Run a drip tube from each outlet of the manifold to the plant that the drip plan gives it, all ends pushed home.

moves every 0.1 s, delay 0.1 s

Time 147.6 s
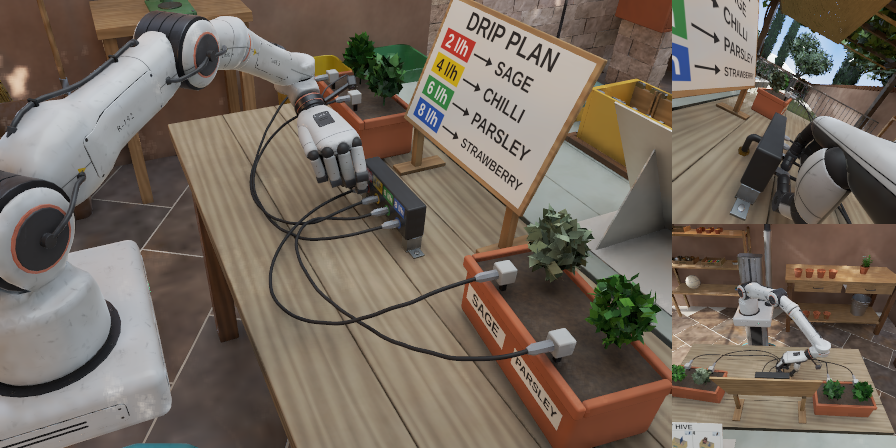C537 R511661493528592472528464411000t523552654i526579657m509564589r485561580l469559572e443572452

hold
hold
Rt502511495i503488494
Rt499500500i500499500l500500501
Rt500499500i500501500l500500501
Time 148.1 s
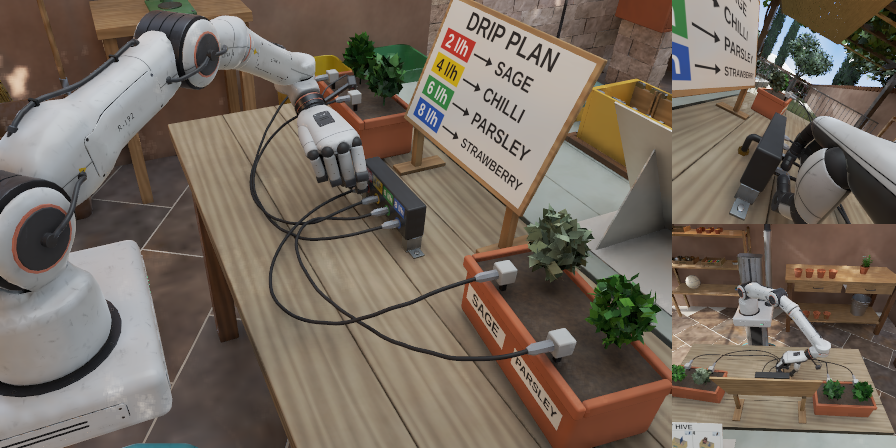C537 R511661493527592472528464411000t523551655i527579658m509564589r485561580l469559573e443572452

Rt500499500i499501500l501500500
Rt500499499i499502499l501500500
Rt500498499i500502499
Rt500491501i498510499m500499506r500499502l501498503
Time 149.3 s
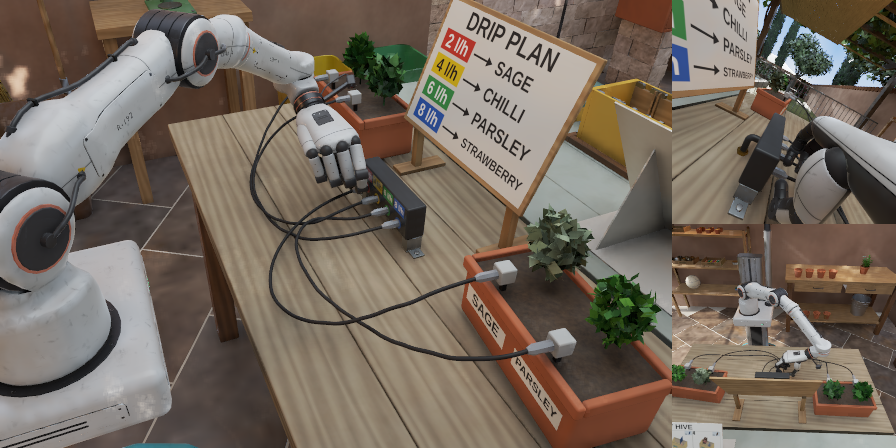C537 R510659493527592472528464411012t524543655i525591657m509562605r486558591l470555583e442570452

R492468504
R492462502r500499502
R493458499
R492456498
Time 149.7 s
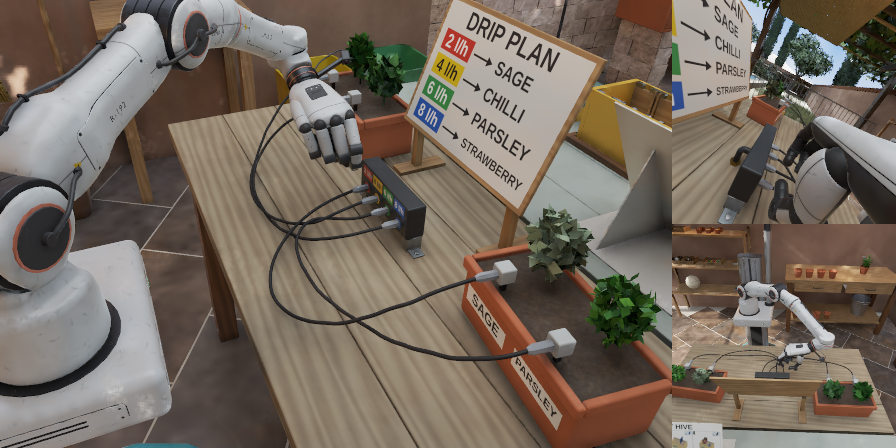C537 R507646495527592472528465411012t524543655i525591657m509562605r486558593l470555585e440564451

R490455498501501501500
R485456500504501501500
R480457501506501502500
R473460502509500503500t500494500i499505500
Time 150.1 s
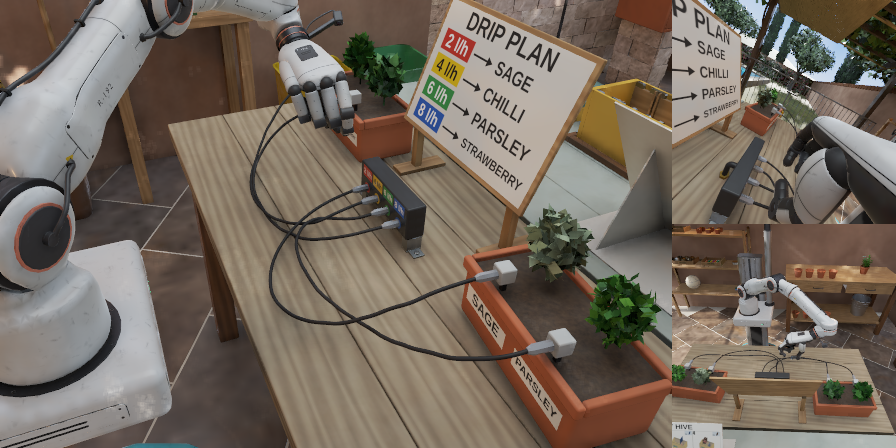C537 R502627496526594477528469409012t524543655i525591657m509562605r486557594l470555585e437552446

R469462504512500504500t499488501i498511500
R467465504513500505500t495485510i497515510
R467467505513500505500t496486517i497517520
R471473504511501504500t499483519i499512517
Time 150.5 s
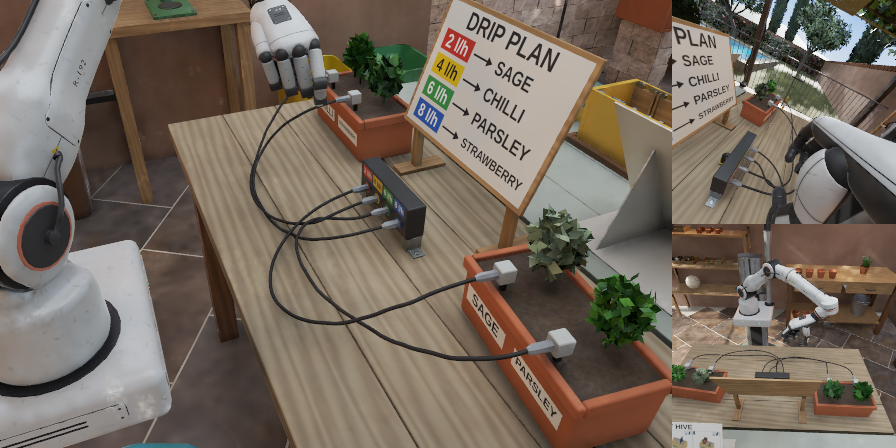C537 R486610500520598496530490405036t520527664i521607668m509562606r486557594l470555585e429531435

R478479503509501504500t503486512i500512510
R487487502506500503500t501491505i500508503
R495494500t500497501
Rt499498500
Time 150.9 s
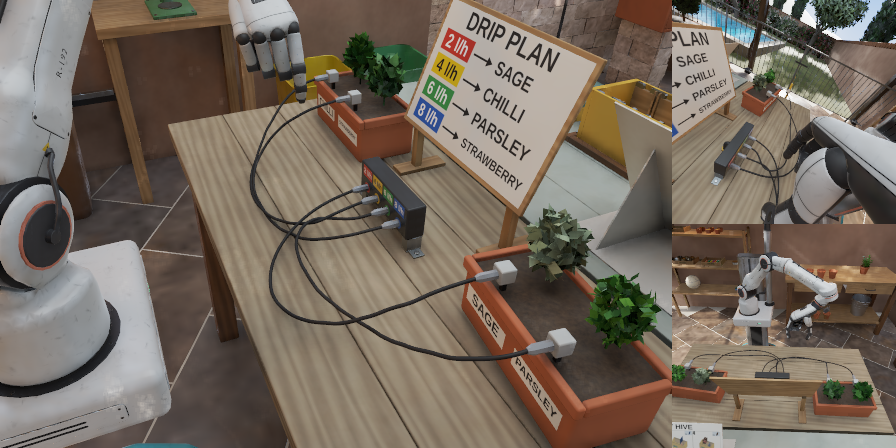C537 R480604501517598506530500404056t522514677i521620678m509562606r486557594l470555585e426526430

R500499498
R500499498t500499500
hold
hold
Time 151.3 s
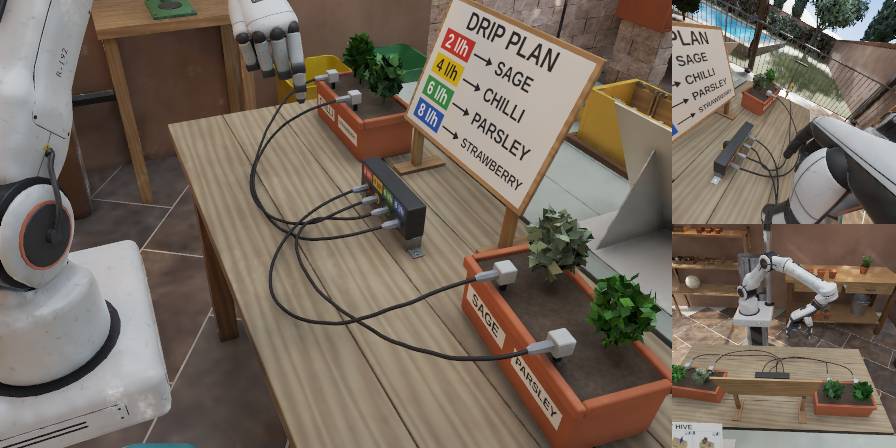C537 R480604501517598505529500404057t521512676i521620678m509562606r486557594l470555585e426526430

hold
hold
hold
hold
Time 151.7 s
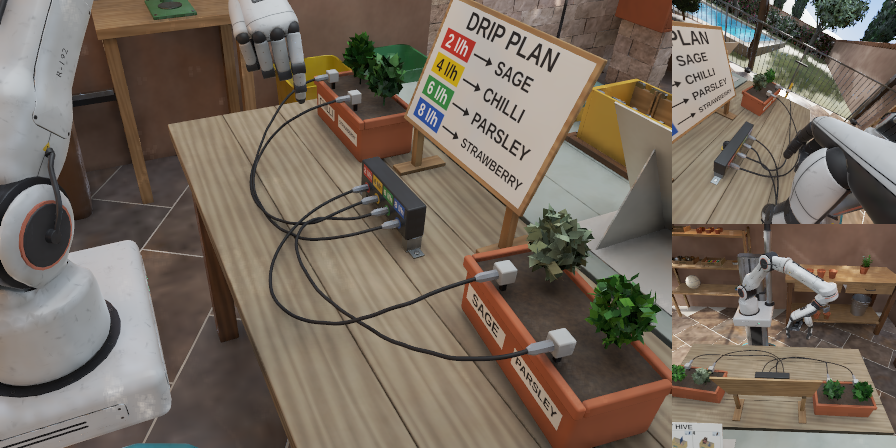C537 R480604501517598505529500404057t521513677i521620678m509562606r486557594l470555585e426526430

hold
hold
hold
hold
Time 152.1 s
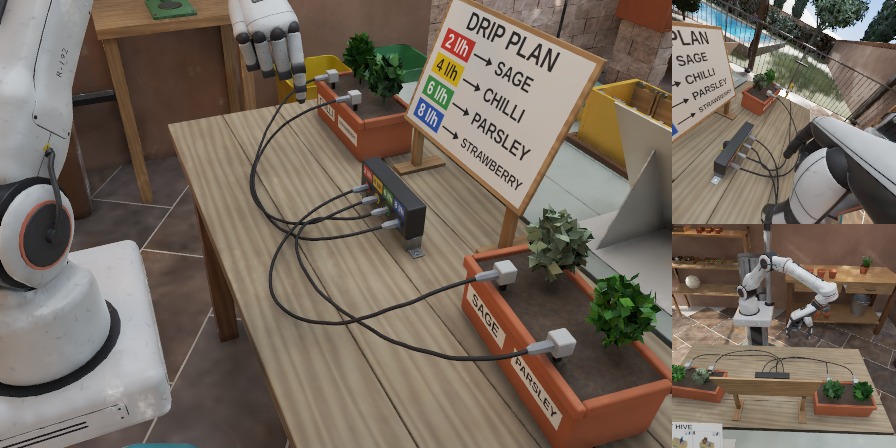C537 R480604501517598505529500404057t521513677i521620678m509562606r486557594l470555585e426526430

done
